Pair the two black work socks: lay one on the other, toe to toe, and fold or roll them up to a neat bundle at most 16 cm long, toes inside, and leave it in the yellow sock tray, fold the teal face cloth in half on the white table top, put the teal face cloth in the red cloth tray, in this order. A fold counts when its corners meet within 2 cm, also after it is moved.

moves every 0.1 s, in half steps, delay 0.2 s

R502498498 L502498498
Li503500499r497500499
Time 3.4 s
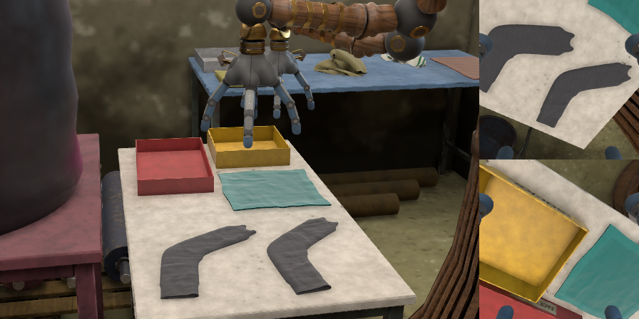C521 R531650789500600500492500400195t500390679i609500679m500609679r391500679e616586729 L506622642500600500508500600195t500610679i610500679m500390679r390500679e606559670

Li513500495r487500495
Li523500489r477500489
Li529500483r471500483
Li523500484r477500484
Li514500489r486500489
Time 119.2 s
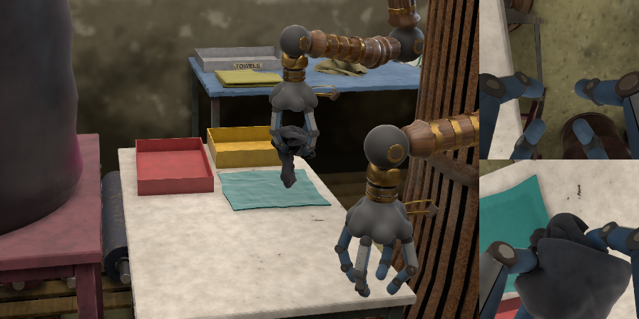C521 R535649694501600499422500437027t500476679i554500678m500523679r477501679e624589748 L566672547500600500583500444059t500539679i539500679m500461679r461500679e663579578

R497492609502486502500
R497492609502486500500
R497494609502486500500
R495492607502486500500e516486525
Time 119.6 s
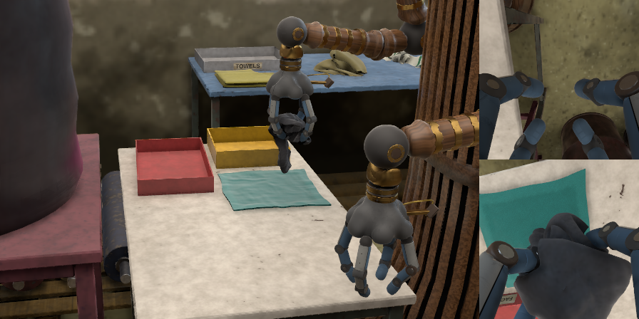C521 R534647721500600499431500428027t500476679i554500678m500523679r477501679e632585754 L566672547500600500583500444059t500539679i539500679m500461679r461500679e663579578

R497492607502488500500e512488526
R497494605502488500500
R498496603502490500500 L501500504
R496498599500494500500 L503498507
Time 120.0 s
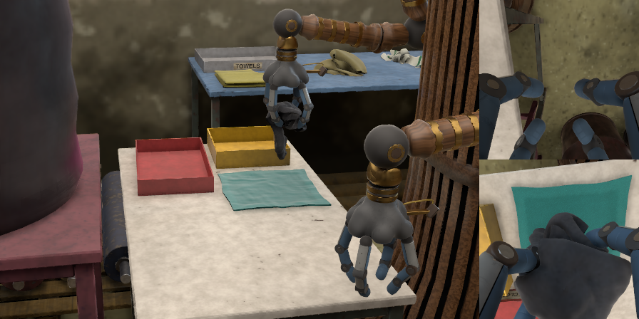C521 R533646741500600500438500422027t500476679i554500678m500523679r477501679e635583759 L566672548500600500583500444059t500539679i539500679m500461679r461500679e663579578

R497500595 L504498511
R498502591502500500500 L504500513500498500500
R498502589 L502500512
R496504586 L502498511
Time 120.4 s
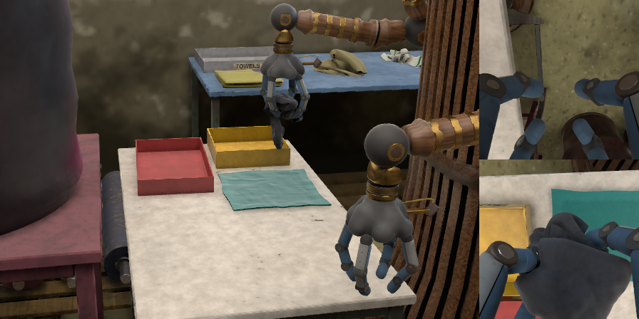C521 R532646765501600499441500419027t500476679i554500678m500523679r477501679e635582760 L566672550500600500583500444059t500539679i539500679m500461679r461500679e664579578

R497508583 L504498511
R497518566 L504498513
R499530546 L504500513
R500546524 L504500511
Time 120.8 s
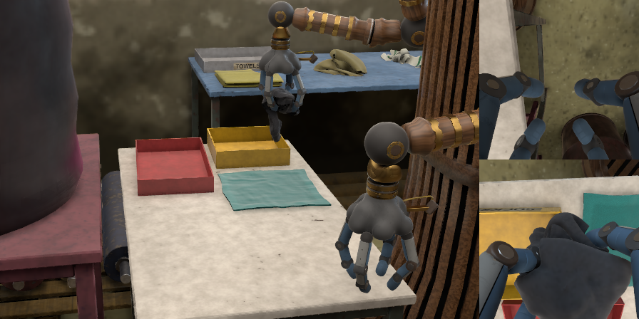C521 R531647782501600499441500419027t500476679i554500678m500523679r477501679e632583762 L567672552500600499583500445059t500539679i539500679m500461679r461500679e665579579

R501556508 L504500511
R500556500 L504500513
R498552502 L504498513500498500500
R491544507 L504498511
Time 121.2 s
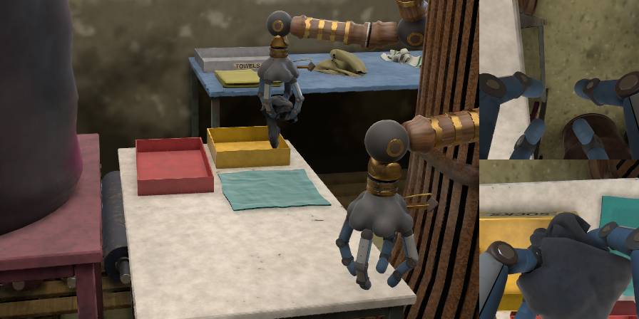C521 R531660786501600500441500419027t500476679i554500678m500523679r477501679e631583761 L568672555500600499583500444059t500539679i539500679m500461679r461500679e666578580

R482536513 L502500511
R475528516 L502500512
R471522520 L502498512
R466520525 L504498513
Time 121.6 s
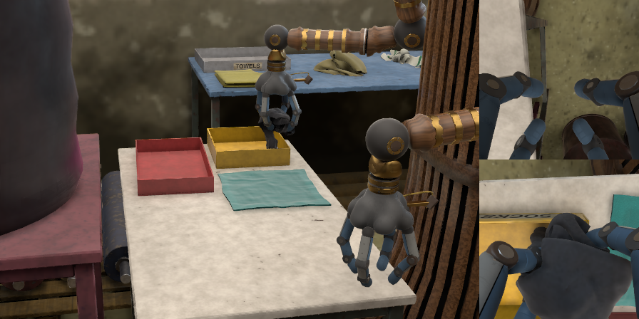C521 R528668788501600500441500419027t500476679i554500678m500523679r477501679e626586760 L568671557500600499584500445059t500539679i539500679m500461679r461500679e667578580

R465518527 L504500511502498500500
R465520527 L504500511
R463522527 L504500513
R466526525 L504500513
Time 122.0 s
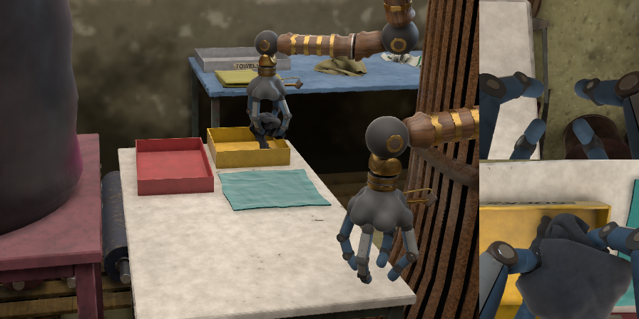C521 R520672794501600499441500419027t500476679i554500678m500523679r477501679e615589759 L569671560500600500584500446059t500539679i539500679m500461679r461500679e668578581

R468530523 L504498511
R470532522 L504498511
R473534518 L504500511
R479534517e464504494 L504500511500498500500
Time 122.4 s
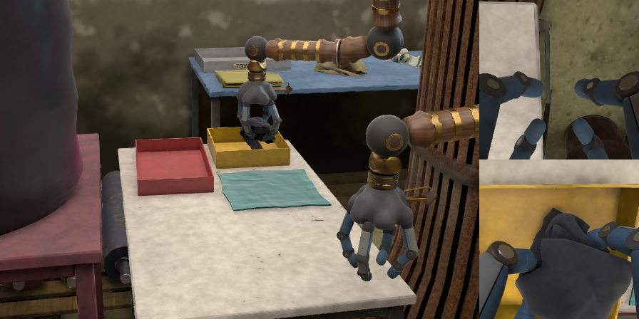C521 R513679799501600499441500419027t500476679i554500678m500523679r477501679e603592755 L569671562500600500584500446059t500539679i539500679m500461679r461500679e669577582

R483536516 L506498511
R486536512 L506498513
R491534507 L504500513
R495528505 L504500513
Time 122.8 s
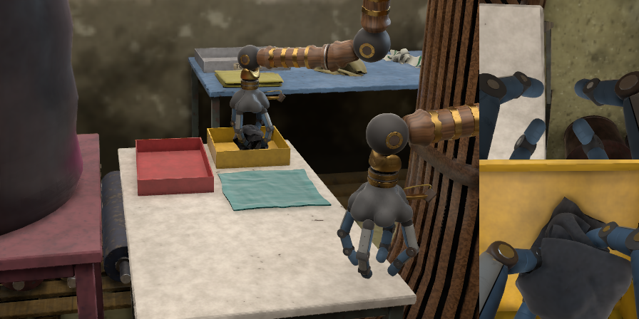C521 R508687802501600499441500419027t500476679i554500678m500523679r477501679e595593754 L570671565500600500585500447059t500539679i539500679m500461679r461500679e670577582

R497522504 L504498511
R500512502
hold
hold
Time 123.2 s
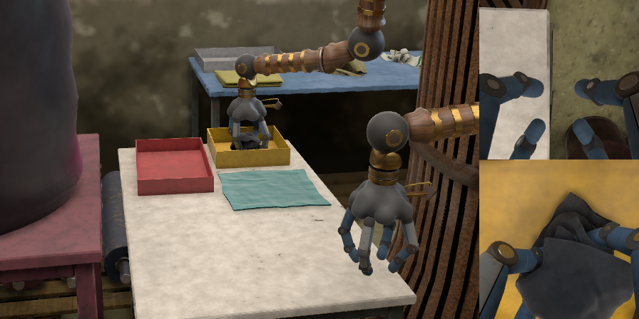C521 R507693803501600500441500419026t500478678i554500678m500523679r477501679e594592756 L570671568500600500585500447059t500539679i539500679m500461679r461500679e671576583

hold
R502504498 L503500507
R502506498t500498500i496500501m500501500r499499500 L504500511500498500500
R504506499t500491501i490500501m500508500r492499500 L504498513
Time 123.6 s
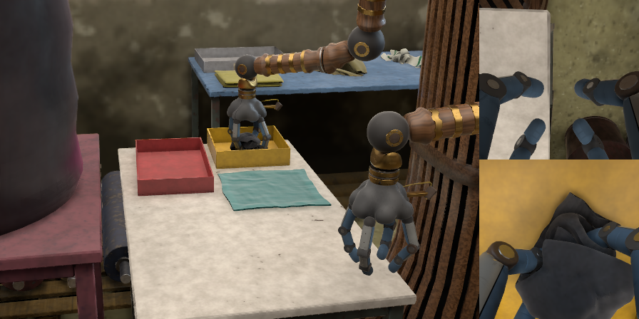C521 R507693803501600500441501419026t500478678i554500678m500523679r477501679e594592756 L570671567500600500585500447059t500539679i539500679m500461679r461500679e671576583

R505506497t500491501i479500501 L504498513
Rt500485501i485500500m500514501r487500500 L504498513
R502506498t500489501i485500499m500509501r494500500 L504500513
R504506499t500485501i497500499m500513500r492500500 L504500513
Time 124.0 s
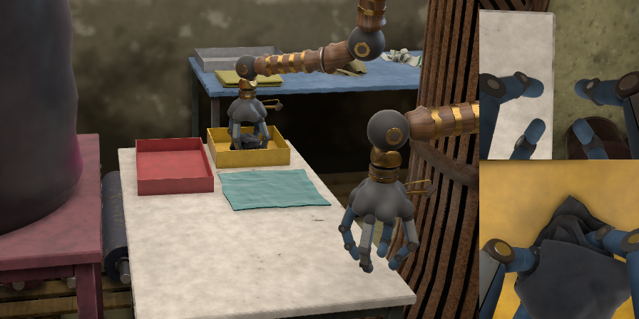C521 R507693803501600500441501419037t500473678i542500679m500529678r470500679e594592756 L571671570500600500585500447059t500539679i539500679m500461679r461500679e672576584

Ri497500500m500510501r497500500 L504498513
R504504499t500484502i507500501m500516501r492500500 L504498511
R504504499m500509501r495500500 L504498511500498500500
R504504499t500483501i515501501m500510500r491500500 L504498513
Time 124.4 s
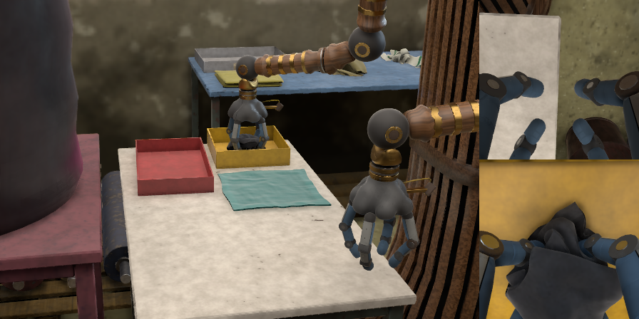C521 R508693803501600500441501419059t500461677i534500678m500540678r462500679e594593755 L572671573500600500585500447059t500539679i539500679m500461679r461500679e672576584

Rt500487502i513501501m500501500r495500500 L504498513
R504504499t500484501i519501500m500506500r491500500 L504500513
R505504497t500488501i517501500m500504500r493500500 L504500513
Rt500484500i521501500m500509500r489500500 L504498513
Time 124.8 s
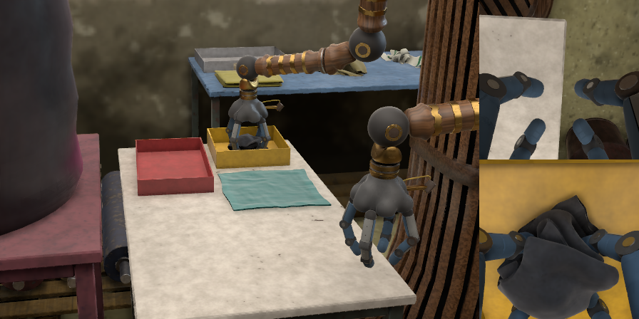C521 R508693803501600501441501419082t500447678i545500678m500549679r454500679e595593754 L572671575500600500585500448059t500539679i539500679m500461679r461500679e673575585

R504504499i517501500m500508500 L504498513
R504504499t500485500i519501500m500514500r486500500 L504500511500498500500
R504504499t500492500i516501500m500514500r486500500 L502500511
R505504497t500498500i517500499m500519500r479500499 L502498512
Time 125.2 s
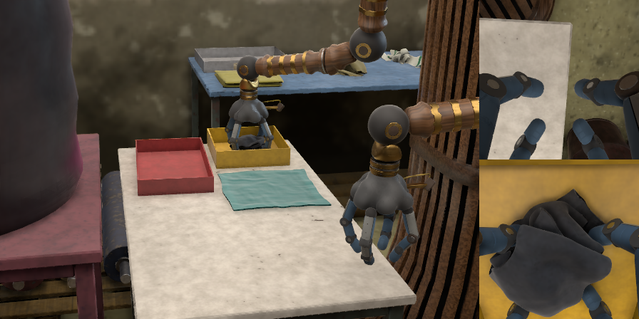C521 R509693802501600500441501419104t500432678i564500678m500556678r445500678e595593754 L573671578500600500586500448059t500539679i539500679m500461679r461500679e674575585

R505502497t500502501i514500500m500518500r480500500 L504498513
R505500497t500497501i515500499m500521499r477500499e502502490 L504500513
R505494497t500493500i514500499m500521498r479500498e504502490 L504500511
R507480495t500493500m500510500e513500496 L504498511
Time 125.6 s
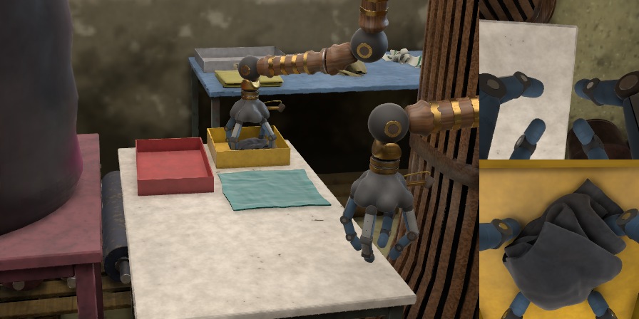C521 R509694802500600500441500419128t500428679i582501677m500575678r424500678e596593753 L574671581500600500586500449059t500539679i539500679m500461679r461500679e675575586

R509466493i498499501m500497501r502500501e520498499 L504498511
R513458492i490499502m500491502r510500502 L504500511500498500500
R516452490i488500502r511500502 L504500511
R518446489m500495500r507500501 L504500511
